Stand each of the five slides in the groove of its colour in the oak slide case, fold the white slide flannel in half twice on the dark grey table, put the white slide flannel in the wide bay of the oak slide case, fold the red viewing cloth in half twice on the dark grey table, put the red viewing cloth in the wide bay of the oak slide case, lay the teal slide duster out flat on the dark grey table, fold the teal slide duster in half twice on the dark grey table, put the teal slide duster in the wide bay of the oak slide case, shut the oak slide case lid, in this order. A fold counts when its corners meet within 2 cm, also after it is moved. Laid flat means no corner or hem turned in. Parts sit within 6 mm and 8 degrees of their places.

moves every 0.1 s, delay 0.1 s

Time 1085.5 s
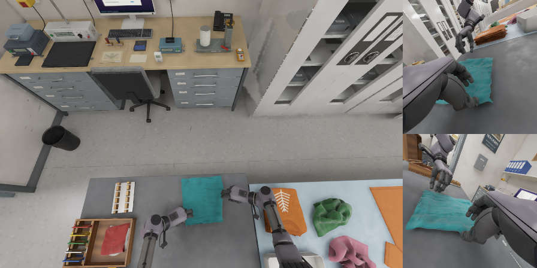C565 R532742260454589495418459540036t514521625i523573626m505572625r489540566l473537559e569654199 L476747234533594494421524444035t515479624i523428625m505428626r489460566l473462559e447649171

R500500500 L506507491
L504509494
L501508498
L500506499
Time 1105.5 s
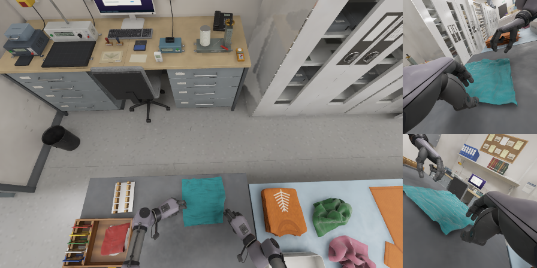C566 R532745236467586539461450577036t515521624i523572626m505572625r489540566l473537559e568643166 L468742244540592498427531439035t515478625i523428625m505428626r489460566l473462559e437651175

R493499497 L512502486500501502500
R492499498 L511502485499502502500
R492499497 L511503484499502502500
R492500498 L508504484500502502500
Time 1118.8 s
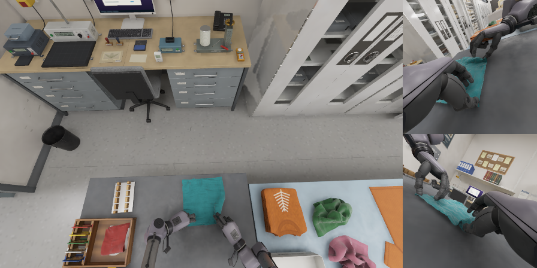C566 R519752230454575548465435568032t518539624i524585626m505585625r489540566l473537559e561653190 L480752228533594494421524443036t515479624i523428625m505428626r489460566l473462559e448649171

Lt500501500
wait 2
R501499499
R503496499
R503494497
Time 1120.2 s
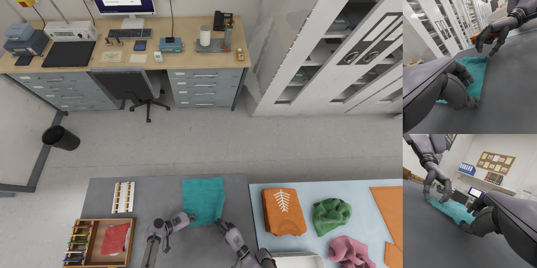C566 R522750223452575546464436568032t517538625i524585626m505585625r489540566l473537559e563651181 L480752228533594494421524443035t515478625i523428625m505428626r489460566l473462559e448649171

Lt499502500
hold
hold
R495502500
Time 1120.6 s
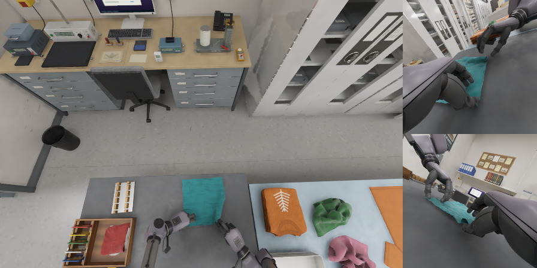C566 R522751222452575546464436568032t517538625i524585626m505585625r489540566l473537559e563652184 L480752228533594494421524443035t515478625i523428625m505428626r489460566l473462559e448649171

R491503499
R488502500 Lt500502500
R490502501
R493502503
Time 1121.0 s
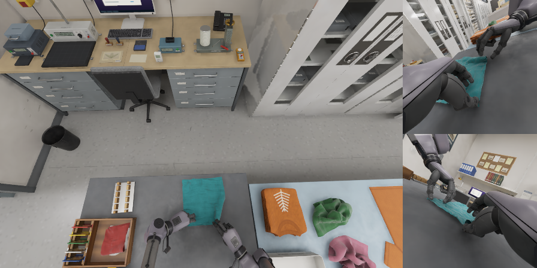C566 R518752222452575546464436568032t517538625i524585626m505585625r489540566l473537559e561653187 L480752228533594494421524443035t515478624i523428625m505428626r489460566l473462559e448649171

R496502505
R498501505
R499501505
R499500504
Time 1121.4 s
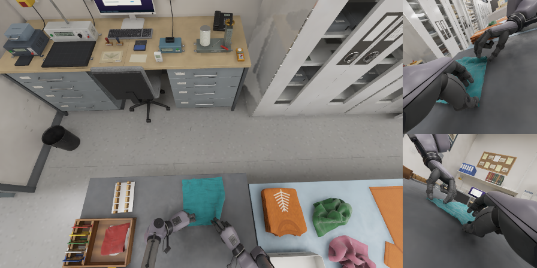C566 R516752224452575546464436568032t517538625i524585626m505585625r489540566l473537559e559654190 L480752228533594494421524443035t515479624i523428625m505428626r489460566l473462559e448649171

R499500506
R500500506
R501500506
R501500505
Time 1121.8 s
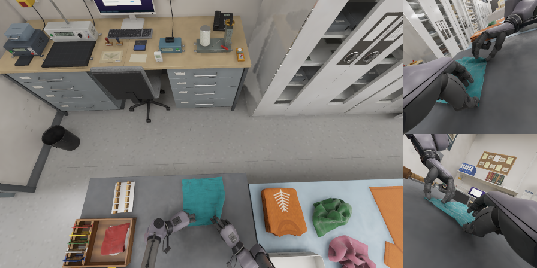C566 R516752227452575546464436568032t517538625i524585626m505585625r489540566l473537559e559654190 L480752228533594494421524443035t515479624i523428625m505428626r489460566l473462559e448649171

R501500505
R500500506
R500500506
hold
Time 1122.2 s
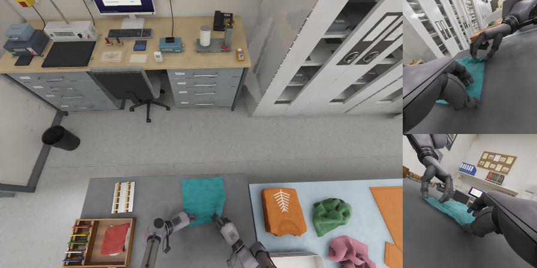C566 R516752229452575546464436568032t517538625i524585626m505585625r489540566l473537559e560654190 L480752228533594494421524443035t515478624i523428625m505428626r489460566l473462559e448649171

hold
hold
R501500496 L500498500
R501500493 L500496500
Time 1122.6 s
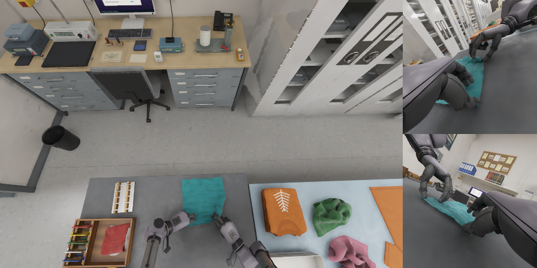C566 R516752229452575546464436568032t517538625i524585626m505585625r489540566l473537559e560654190 L480752228533594494421524443036t515479624i523428625m505428626r489460566l473462559e448649171

R501499491 L500493500
R502498491 L500490502500500501500t500499500
R503498490501499499500 L500489502
R505498490 L499489502500501501500
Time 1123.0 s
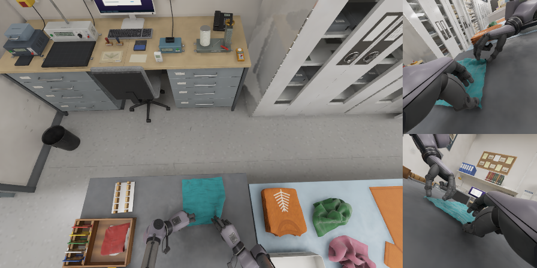C566 R517752226452575546464436568032t517538625i524585626m505585625r489540566l473537559e560653188 L480748229532594494421523443036t515480625i523428625m505428626r489460566l473462559e449648169

R507498491 L497490502500501502500t500499500
R509498491 L496491502500501502500
R511497492 L495491501
R511497493500500499500 L491492501499501502500
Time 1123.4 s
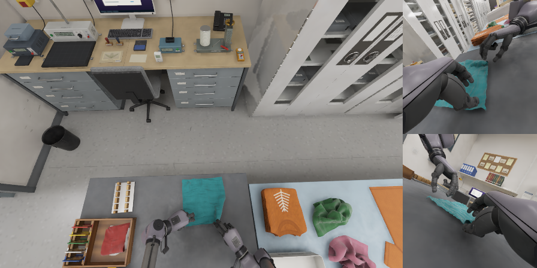C566 R521751222452575546463436567032t517538625i524585626m505585625r489540566l473537559e562652185 L478744230530595493420521444035t515479625i523428625m505428626r489460566l473462559e450647166

R511498494 L488493500
R512498496 L487493501500500502500
R511498497 L485494501
R509498497 L486497500500501501500
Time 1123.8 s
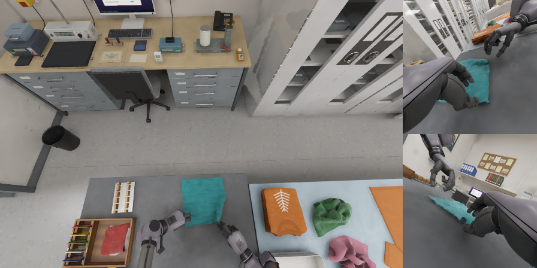C566 R525750220453575546462436567032t517538625i524585626m505585625r489540566l473537559e564651181 L474741230528596493419519445035t515478625i523428625m505428626r489460566l473462559e447646164

R508499498501500500500 L486498500500501502500
R508499499 L488498500
R505499500 L493500499
hold
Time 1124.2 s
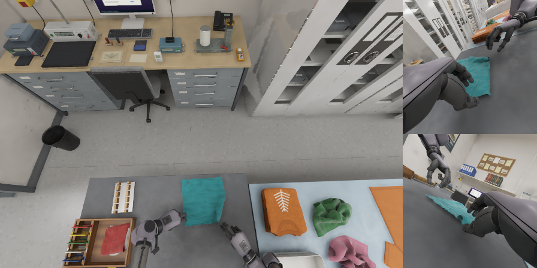C566 R529749219453575546462435566032t517538625i524585626m505585625r489540566l473537559e566650181 L467740230526596492418517445035t515478625i523428625m505428626r489460566l473462559e443645163

hold
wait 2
R500500500500499499500 B500500499
B500500498
R500500500500499500500 B500499496
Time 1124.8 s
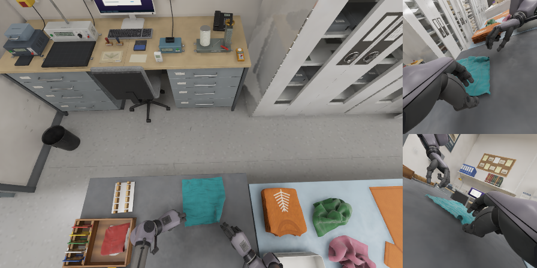C566 R529749219453575546462436566032t517538625i524585626m505585625r489540566l473537559e567650181 L467740230526596492418517445035t515478625i523428625m505428626r489460566l473462559e442645163

R499500501 B500499495
R499500502500499500500 B500500494
R498500502500498500500 B500500492
R497500502500498500500 B500500491
